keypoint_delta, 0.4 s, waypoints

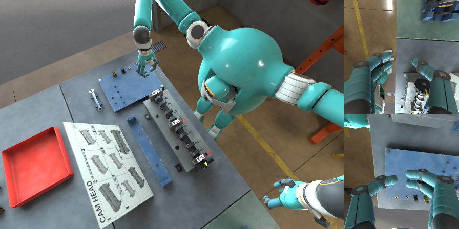R -134 688 566, -1 100 -1, -75 -2 -66, 15, tips 0 -17 129, 12 16 130, -12 15 130. L 341 594 -28, 1 100 0, -85 1 -53, 42, tips 0 31 145, 12 -29 146, -12 -29 147. Base. Camera 822, -1 91 41, 100 1 0

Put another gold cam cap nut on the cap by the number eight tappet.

R426551619505499509506500495t500500500i500500500m500500500 L500500500496500497504500502t500499500i500500500m500500500
